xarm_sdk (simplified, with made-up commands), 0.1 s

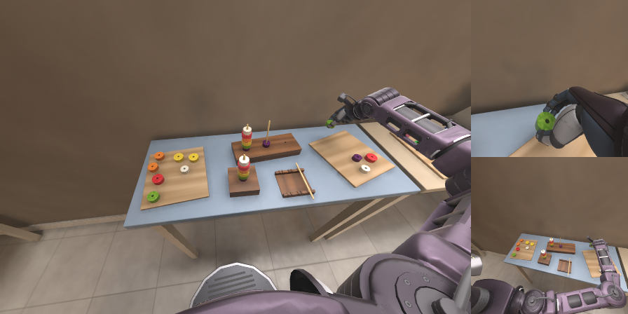R 546 -495 969, 28 25 -93, 68 -73 1, 28, tips 13 19 104, 20 58 105, 5 59 105, -8 35 50, -18 34 45. Base. Camera 127 -20 1354, 64 -13 -76, -20 -98 0
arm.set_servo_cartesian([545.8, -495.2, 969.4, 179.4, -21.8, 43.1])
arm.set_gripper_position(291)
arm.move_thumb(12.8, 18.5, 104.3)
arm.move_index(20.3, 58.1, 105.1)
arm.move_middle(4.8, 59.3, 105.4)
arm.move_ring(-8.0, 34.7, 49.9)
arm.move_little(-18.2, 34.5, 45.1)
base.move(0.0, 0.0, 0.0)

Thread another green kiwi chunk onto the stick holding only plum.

arm.set_servo_cartesian([546.4, -443.1, 987.2, 180.3, -22.0, 49.7])
arm.set_gripper_position(137)
arm.move_thumb(13.3, 25.1, 103.4)
arm.move_index(20.0, 55.1, 104.4)
arm.move_middle(4.7, 55.9, 104.4)
arm.move_ring(-8.0, 34.7, 49.8)
arm.move_little(-18.0, 34.5, 45.0)
base.move(-0.1, 0.0, 0.0)
